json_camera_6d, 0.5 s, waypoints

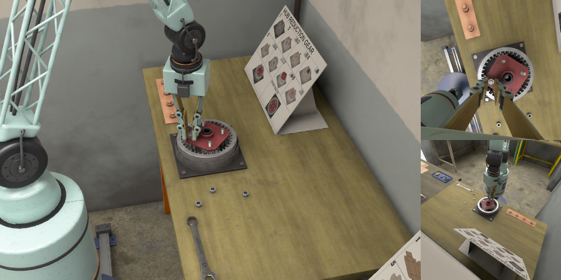R -62 -27 1629, 2 76 65, 98 10 -14, 17. Camera 1938, -1 -76 -65
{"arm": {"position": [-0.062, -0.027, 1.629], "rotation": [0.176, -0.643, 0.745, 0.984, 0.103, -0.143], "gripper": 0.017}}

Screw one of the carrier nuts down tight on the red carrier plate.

{"arm": {"position": [-0.065, -0.027, 1.631], "rotation": [0.822, -0.378, 0.426, 0.569, 0.527, -0.631], "gripper": 0.013}}
